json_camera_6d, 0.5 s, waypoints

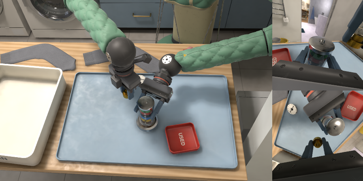R -32 7 1046, 6 58 81, 65 60 -47, 30. L 31 80 1077, -47 85 -25, -86 -38 33, 57. Camera 1023, -6 -58 -82
{"right": {"position": [-0.032, 0.007, 1.046], "rotation": [0.758, -0.557, 0.340, 0.649, 0.596, -0.473], "gripper": 0.030}, "left": {"position": [0.031, 0.080, 1.077], "rotation": [-0.185, -0.373, -0.909, -0.863, -0.382, 0.332], "gripper": 0.057}}

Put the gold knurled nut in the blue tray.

{"right": {"position": [-0.096, 0.017, 1.115], "rotation": [0.968, -0.232, 0.092, 0.242, 0.785, -0.570], "gripper": 0.000}, "left": {"position": [0.032, 0.082, 1.080], "rotation": [-0.185, -0.370, -0.911, -0.863, -0.382, 0.330], "gripper": 0.048}}
